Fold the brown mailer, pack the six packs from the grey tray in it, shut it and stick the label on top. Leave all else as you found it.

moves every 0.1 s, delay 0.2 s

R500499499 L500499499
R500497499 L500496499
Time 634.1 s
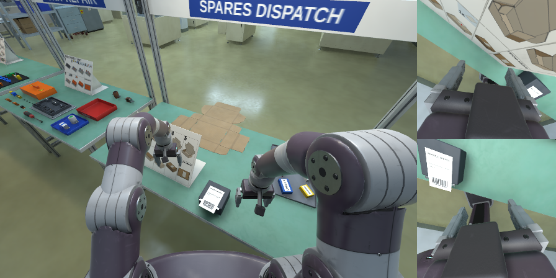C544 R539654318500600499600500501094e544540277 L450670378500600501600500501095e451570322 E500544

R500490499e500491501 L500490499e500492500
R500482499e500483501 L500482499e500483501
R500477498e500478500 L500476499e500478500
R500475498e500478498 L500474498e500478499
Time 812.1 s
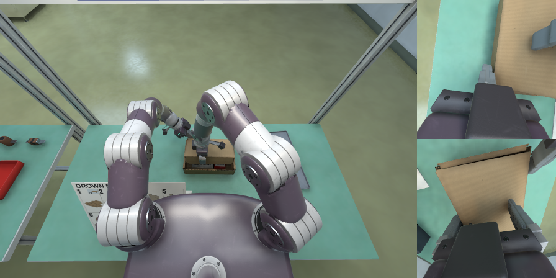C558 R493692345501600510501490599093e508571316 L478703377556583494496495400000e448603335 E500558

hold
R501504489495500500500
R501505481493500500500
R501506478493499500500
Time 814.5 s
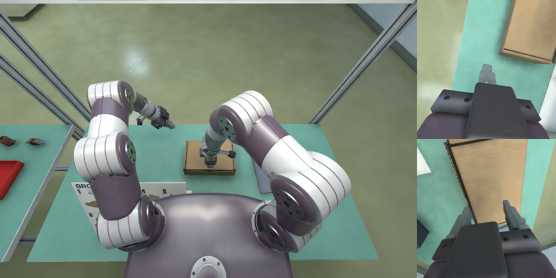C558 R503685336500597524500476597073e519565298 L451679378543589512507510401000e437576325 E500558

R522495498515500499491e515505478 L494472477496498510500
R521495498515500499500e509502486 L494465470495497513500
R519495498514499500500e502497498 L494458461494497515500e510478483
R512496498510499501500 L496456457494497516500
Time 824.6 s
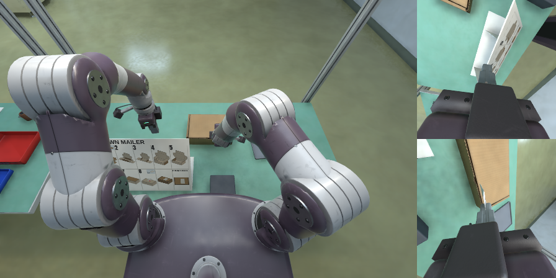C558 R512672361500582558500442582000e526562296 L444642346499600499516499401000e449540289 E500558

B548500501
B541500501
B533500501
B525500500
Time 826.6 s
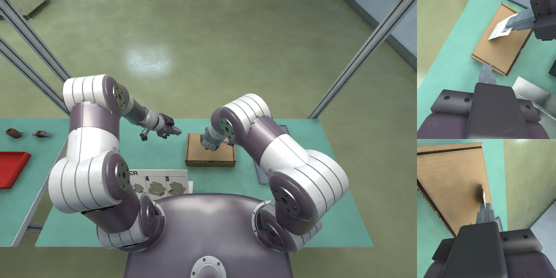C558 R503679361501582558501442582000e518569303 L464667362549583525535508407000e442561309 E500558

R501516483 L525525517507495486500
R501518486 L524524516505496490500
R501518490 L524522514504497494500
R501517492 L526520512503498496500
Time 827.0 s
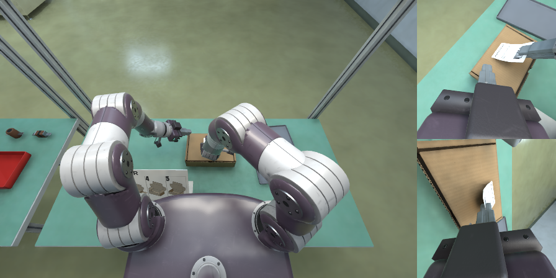C558 R503686354501582558501442582000e516573301 L475680371566565538544507410000e442579316 E500558

R501515493 L533519506
R500512494 L538517500
R500507496 L534515497
R501503498 L524513495
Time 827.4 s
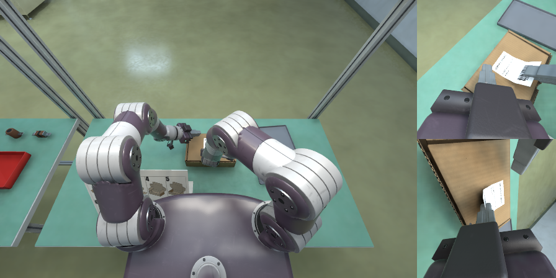C558 R503694351501582558501442582000e515580300 L488690375568561540546508411000e448591320 E500558

L512510497
L504507499
L501506499
L500504499
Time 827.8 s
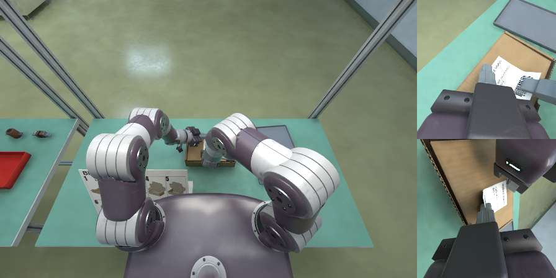C558 R502695351501582558501442582000e514582301 L496695374568561541546508412000e455597321 E500558

L500502499
hold
hold
R500499500500500500514
R500498502500500501515
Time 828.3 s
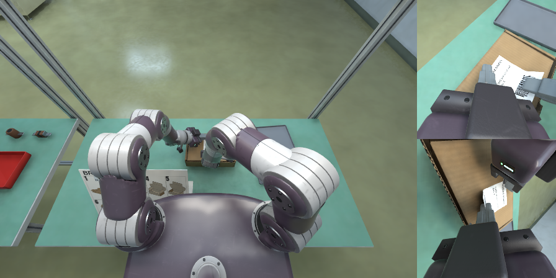C558 R503695351501581558501442581000e514582301 L497696375568560541546508412000e455598321 E500558

R500497502
R500496502500500500506
hold
R500498498500500500503
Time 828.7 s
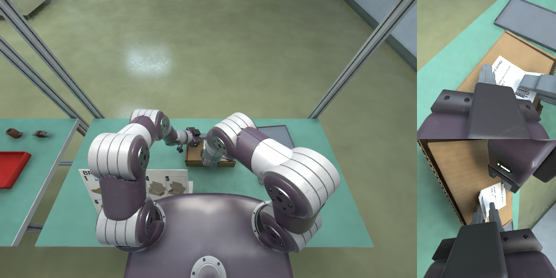C558 R503695352501582558502442582015e514582301 L497696375568560541546508412000e455598321 E500558

R500499491
R500499485
R500498481
R500498482499500500494
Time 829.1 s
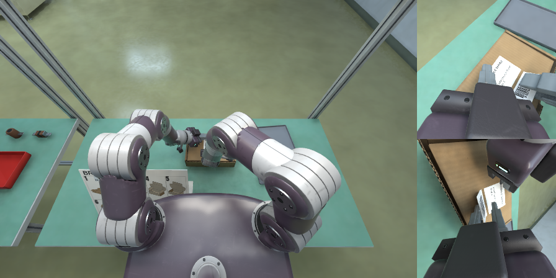C558 R502694351501582558501442582024e514581300 L497696375568560541546508412000e455598321 E500558

R502498489498500500500
R503496499496500500490
R507495512492500500500
R510495524488500500494
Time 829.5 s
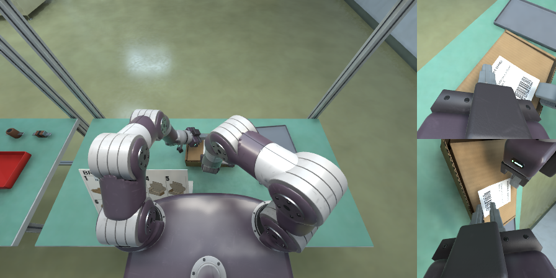C558 R503694344501582557501443582018e514579297 L497696375568560541546508412000e455598321 E500558

R510497530490500500500
R508499531494500500500
R504501533
R502503534
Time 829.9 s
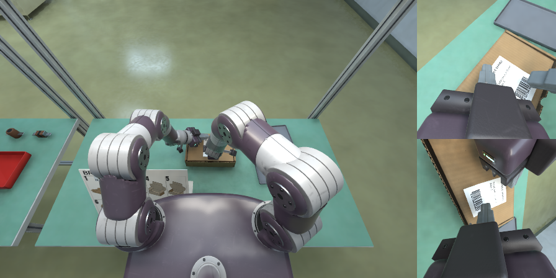C558 R506692353501589545501455589000e518575306 L497696375568560541546508412000e455598321 E500558

R501506530
R500507524
R500507515
R500507507
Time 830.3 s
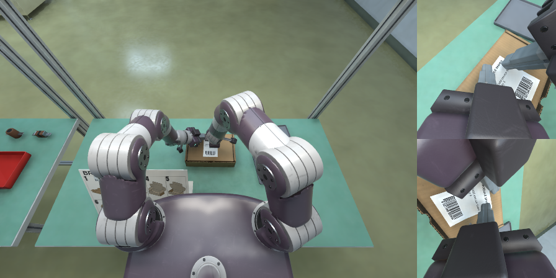C558 R507694367501591542501458591000e519579316 L497696375568560541546508412000e455598321 E500558

R499506502
R500506500500500500500
hold
hold
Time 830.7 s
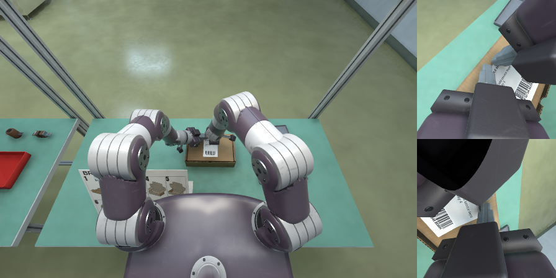C558 R507698372501590543502457590000e518583320 L497696374568560541546508412000e455598321 E500558

R500501499
R500502498
R500502496
R500502494
R499503488
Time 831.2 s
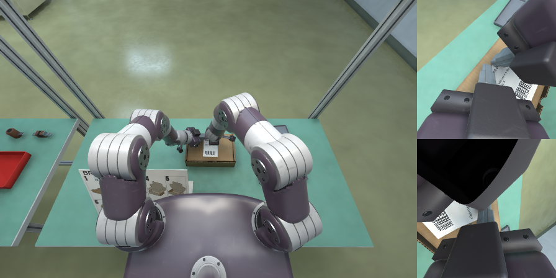C558 R507699372501590543502457590000e518583320 L497696375568560541546508412000e455598321 E500558

R499504483
R499504478
R499504475
R498504473
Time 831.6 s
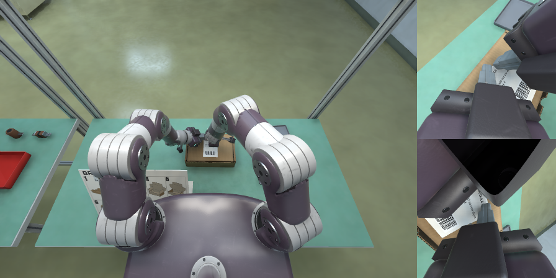C558 R506698369501590544501456590000e518583317 L497696374568560541546508412000e455598321 E500558

R498505472e496498490
R498505472e495498491
R499505472
R499505473
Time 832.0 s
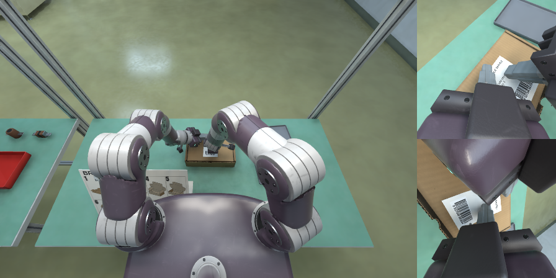C558 R505699360501590544501456590000e517583311 L497696374568560541546508412000e455598321 E500558

R499505475
R500505477
R500505481
R501504487
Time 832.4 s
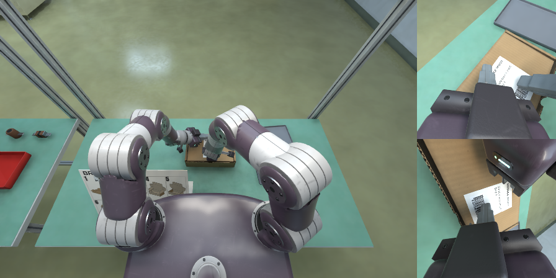C558 R504699351501589545501455589000e515582306 L497696374568560541546508412000e455599321 E500558

hold
R502504493
hold
hold
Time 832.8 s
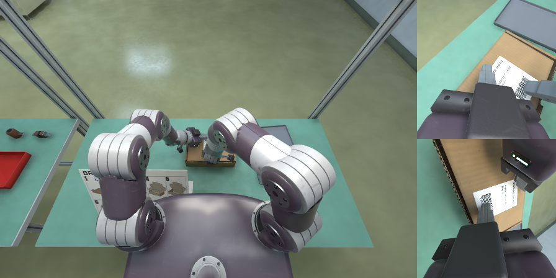C558 R504699348501590544501456590000e515581304 L497696374568560541546508412000e455599321 E500558

R501504491
R501503489
R502500488 L501499497e501501495
R503495490 L501495497e500499492
R502485493 L501487498
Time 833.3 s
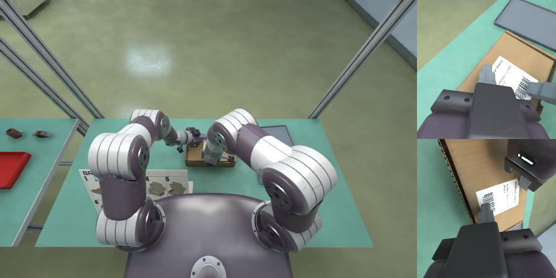C558 R503699347501590544501456590000e515581303 L497696374568560541546508412000e455598321 E500558

R504477495500500501519 L498480498500500501519
R513474495500500500500 L487477495498501504500
R523473495500500500530 L475476491497503508524
R534473495 L460476487495505511500
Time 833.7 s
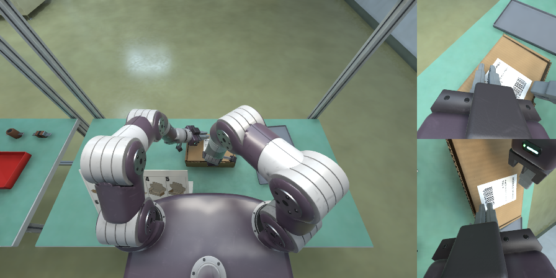C558 R505694343500590543501457590006e517575301 L496692374568561541546508412013e455595318 E500558

R543473495500501499517 L449475483493506514516
R547474495 L443476481492506517500
R548476496500500499517 L441478481492506517518
R543479497 L448481483493505515500
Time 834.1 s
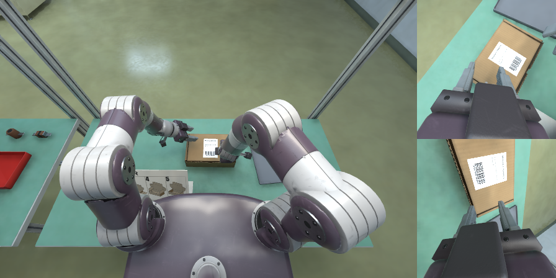C558 R520680342500590543502457590053e529565295 L477680368557576531539509408053e448579314 E500558

R534483497500501499500 L458484486494504513500
R521490498 L475491492496503508500
R508497498 L491498497
hold
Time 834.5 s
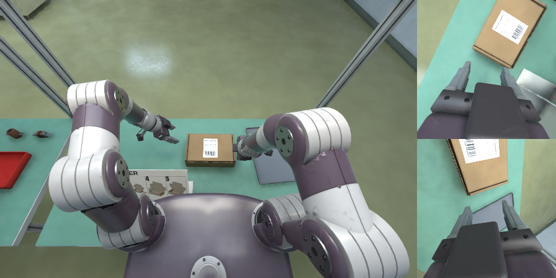C558 R535673341500590543502457590070e541558286 L457672362544587522531508405071e441565310 E500558

L500499500500500501500
hold
hold
hold
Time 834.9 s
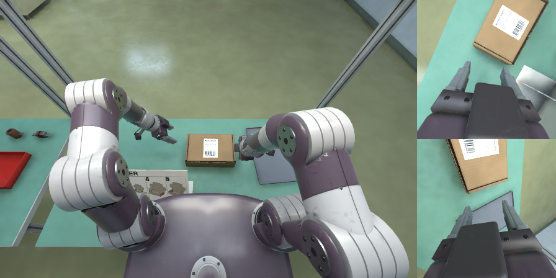C558 R537672340501590543502457590070e542558285 L455672361541589520530507405071e440564310 E500558

hold
hold
R500499500 L499500499
hold
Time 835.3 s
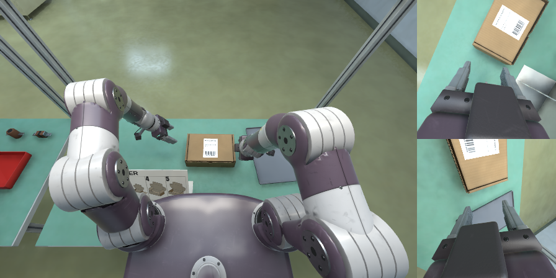C558 R537672340501590543502457590070e542557285 L455672361541589520530508405071e440564310 E500558

L500499499
hold
hold
hold
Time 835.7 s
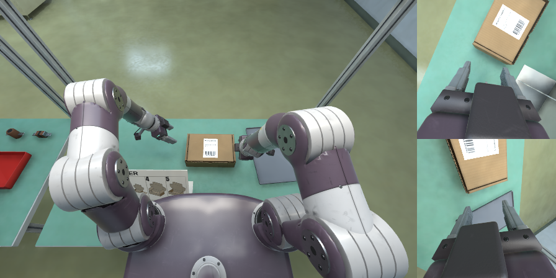C558 R537672341501590543502457590070e542557285 L455672361541589520530507405071e440564310 E500558

hold
hold
hold
hold
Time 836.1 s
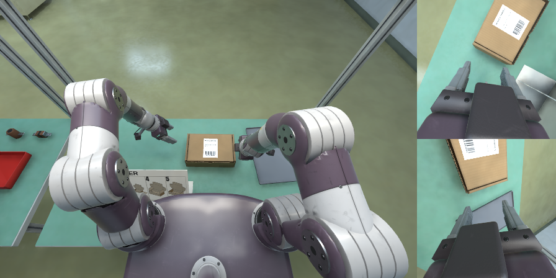C558 R537672341501590543502457590070e542557285 L455672361541589520530507405071e440564310 E500558

hold
hold
hold
hold
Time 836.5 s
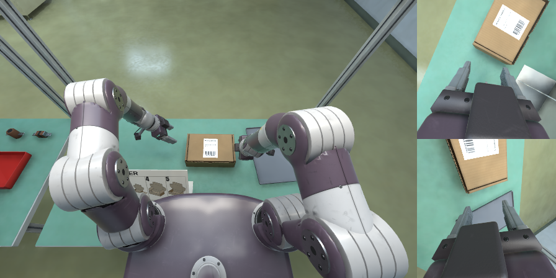C558 R537672341501590543502457590070e542557285 L455672361541589520530507405071e440564310 E500558

done
